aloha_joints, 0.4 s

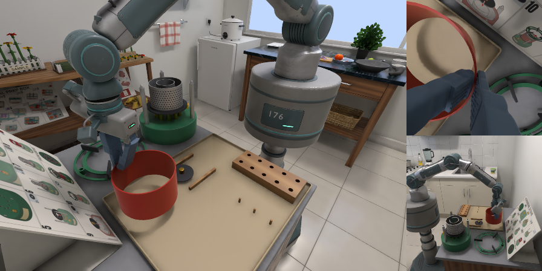R joints 26 60 64 0 55 153, 667 -310 118, 0 0 -100, 1 -100 0, 2. Torso joints 272. Base. Camera 917 19 454, -75 -35 -56, -43 90 2
[0.453, 1.045, 1.124, -0.003, 0.964, 2.679, 0.03, 0.272, 0.000, 0.000, 0.000]

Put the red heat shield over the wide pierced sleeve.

[0.511, 0.862, 1.256, -0.002, 1.016, 2.611, 0.00, 0.272, 0.000, 0.000, 0.000]
